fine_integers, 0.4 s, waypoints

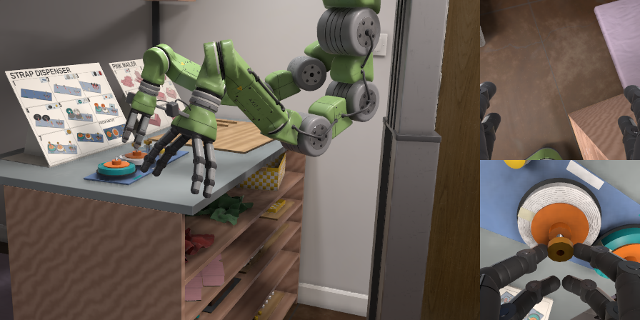R 681 5 84, 32 11 -94, -32 95 0, 22, tips 19 -18 147, 18 20 147, -18 9 143, -18 -8 143. L 425 542 132, 30 29 -91, 82 -57 8, 126, tips 18 74 147, 18 -74 147, -18 -74 147, -18 74 147. Base. Camera 182 1621 449, 10 -96 -24, -99 -11 3
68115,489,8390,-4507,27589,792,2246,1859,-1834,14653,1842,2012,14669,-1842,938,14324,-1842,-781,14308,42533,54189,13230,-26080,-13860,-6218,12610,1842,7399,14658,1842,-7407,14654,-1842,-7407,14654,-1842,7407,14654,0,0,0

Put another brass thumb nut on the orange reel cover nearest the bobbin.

68141,502,7754,-4504,27592,795,744,1860,-1044,14339,1842,879,14341,-1842,955,14323,-1842,-794,14304,42525,54178,13239,-26128,-13715,-6239,12610,1842,7401,14657,1842,-7407,14654,-1842,-7407,14654,-1842,7409,14653,15,50,1
